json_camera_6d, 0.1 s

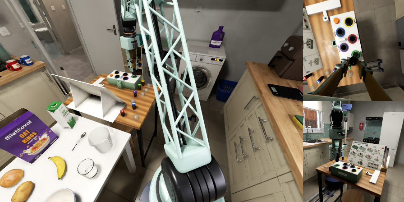R -153 -281 991, 1 74 67, 65 -51 56, 32. Base. Camera 659, 0 -72 -69
{"arm": {"position": [-0.153, -0.281, 0.991], "rotation": [-0.759, -0.430, 0.488, 0.651, -0.510, 0.563], "gripper": 0.032}, "base": [0.000, 0.000, 0.000]}

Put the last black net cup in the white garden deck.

{"arm": {"position": [-0.159, -0.279, 1.015], "rotation": [-0.759, -0.449, 0.472, 0.651, -0.520, 0.552], "gripper": 0.027}, "base": [0.000, 0.000, 0.000]}
